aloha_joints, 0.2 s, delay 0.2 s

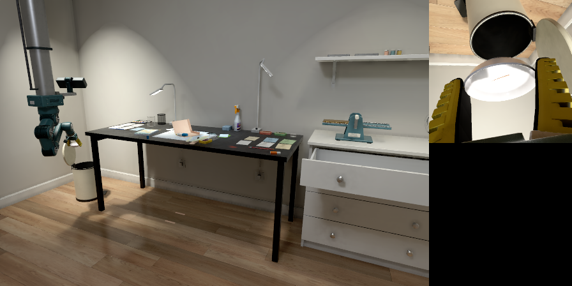R joints -37 -62 70 115 1 -90 6, 282 139 610, 44 34 -83, -54 84 6, 76. Torso joints 18. Base. Camera -1265 -2025 1219, 87 43 -24, 44 -90 0
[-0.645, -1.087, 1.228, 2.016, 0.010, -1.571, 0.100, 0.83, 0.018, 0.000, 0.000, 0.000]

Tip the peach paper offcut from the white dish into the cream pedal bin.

[-0.642, -0.940, 1.069, 1.858, 0.008, -1.182, 0.320, 0.72, 0.018, 0.000, 0.000, 0.000]
